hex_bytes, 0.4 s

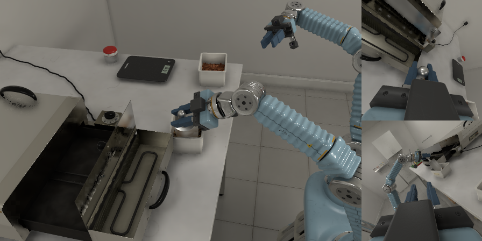R 275 596 1051, -56 8 -82, -75 38 55, 27. L -41 633 719, -81 51 28, 5 -42 91, 25. Camera 1668, -3 67 75, 100 5 0

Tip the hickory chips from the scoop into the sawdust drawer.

8017FC803800800800B5E79374285669A7F25F2FFF
